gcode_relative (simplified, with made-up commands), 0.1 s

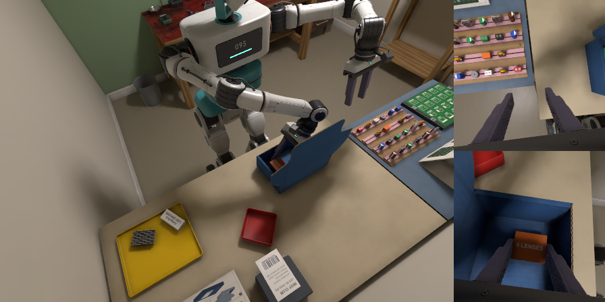R 498 -52 25, 0 -50 -87, -100 0 0, 58. L 484 309 172, 18 0 -98, 0 -100 0, 60. Base. Camera 868 -418 824, -55 22 -80, 50 86 -10

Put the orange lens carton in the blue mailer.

T1 G91 G1 X0.0 Y0.0 Z0.0 A0.0 B0.0 C0.0 S68.1
